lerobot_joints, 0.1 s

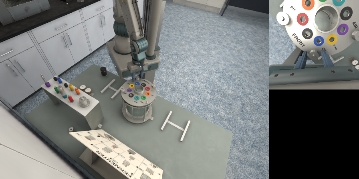R joints -52 17 37 141 -24 27 14, 88 312 234, 0 0 -100, 100 7 0, 42. Torso joints 590. Base. Camera 343 852 840, -26 -58 -77, -93 38 3
{"j1.pos": -51.6, "j2.pos": 17.5, "j3.pos": 36.5, "j4.pos": 140.8, "j5.pos": -23.5, "j6.pos": 26.8, "j7.pos": 14.1, "grip.pos": 38, "t1.pos": 589.8, "forward.pos": 0.0, "left.pos": 0.0, "turn_left.pos": 0.0}

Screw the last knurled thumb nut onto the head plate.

{"j1.pos": -47.6, "j2.pos": 14.0, "j3.pos": 40.4, "j4.pos": 140.2, "j5.pos": -18.3, "j6.pos": 30.2, "j7.pos": 9.3, "grip.pos": 38, "t1.pos": 589.9, "forward.pos": 0.0, "left.pos": 0.0, "turn_left.pos": 0.0}
